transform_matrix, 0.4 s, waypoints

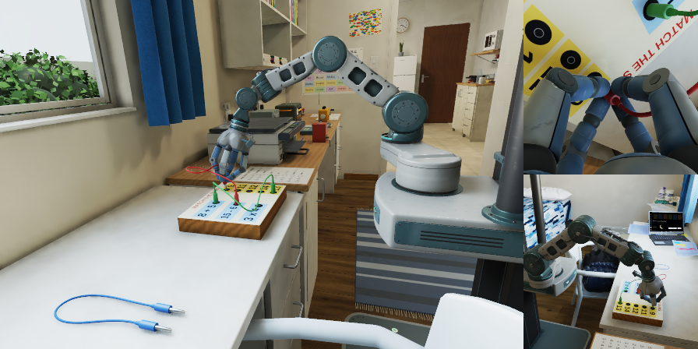R 645 -50 843, 27 28 -92, 95 9 30, 10, tips 0 -14 156, 14 0 156, 0 14 156, -14 0 156. Base. Camera 198 800 1140, 33 -90 -30, -94 -33 -5
matrix: -0.166 0.949 0.268 0.645 0.957 0.089 0.276 -0.050 0.238 0.302 -0.923 0.843; gripper: 0.010; thumb: 0.000 -0.014 0.156; index: 0.014 0.000 0.156; middle: 0.000 0.014 0.156; ring: -0.014 0.000 0.156
base: 0.000 0.000 0.000

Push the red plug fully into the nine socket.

matrix: -0.186 0.934 0.305 0.643 0.916 0.053 0.398 -0.057 0.356 0.354 -0.865 0.840; gripper: 0.000; thumb: 0.000 -0.001 0.148; index: -0.009 0.000 0.143; middle: 0.000 -0.007 0.143; ring: 0.007 0.000 0.143
